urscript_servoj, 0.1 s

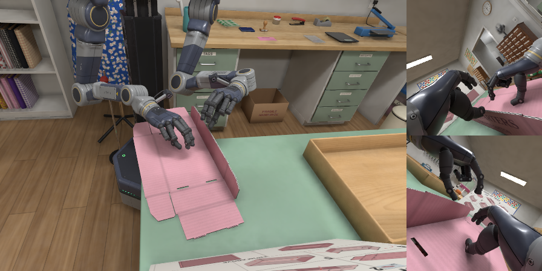R joints 61 14 -88 107 -7 -28 21, 543 -42 831, 65 24 -72, 68 25 69, 47, tips 17 21 121, 24 83 125, 6 83 125, -10 40 66, -22 39 60. L joints -43 32 64 97 55 -83 -70, 544 39 902, 46 -62 -63, -37 51 -77, 54, tips 17 -14 125, 24 -83 125, 6 -82 125, -10 -40 66, -22 -39 59. Torso joints 469. Base. Camera 1032 -237 1310, -68 36 -64, 41 91 8
servoj([1.0716, 0.2400, -1.5298, 1.8609, -0.1189, -0.4845, 0.3579]) # right
rq_move(131) # right
set_thumb([0.017, 0.021, 0.121]) # right
set_index([0.024, 0.083, 0.125]) # right
set_middle([0.006, 0.083, 0.125]) # right
set_ring([-0.010, 0.040, 0.066]) # right
set_little([-0.022, 0.039, 0.060]) # right
servoj([-0.7433, 0.5536, 1.1146, 1.6913, 0.9641, -1.4535, -1.2294]) # left
rq_move(112) # left
set_thumb([0.017, -0.014, 0.125]) # left
set_index([0.024, -0.083, 0.125]) # left
set_middle([0.006, -0.082, 0.125]) # left
set_ring([-0.010, -0.040, 0.066]) # left
set_little([-0.022, -0.039, 0.059]) # left
set_torso([0.469])
set_base([0.000, 0.000, 0.0000])

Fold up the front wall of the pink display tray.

servoj([1.0677, 0.2319, -1.5292, 1.8374, -0.1266, -0.4700, 0.3586]) # right
rq_move(75) # right
set_thumb([0.020, 0.000, 0.121]) # right
set_ring([-0.010, 0.040, 0.067]) # right
set_little([-0.021, 0.040, 0.060]) # right
servoj([-0.8334, 0.5149, 1.1679, 1.8049, 0.9271, -1.3960, -1.1498]) # left
rq_move(103) # left
set_thumb([0.017, -0.010, 0.125]) # left
set_ring([-0.010, -0.040, 0.067]) # left
set_little([-0.021, -0.039, 0.059]) # left
set_base([0.000, 0.000, 0.0001])
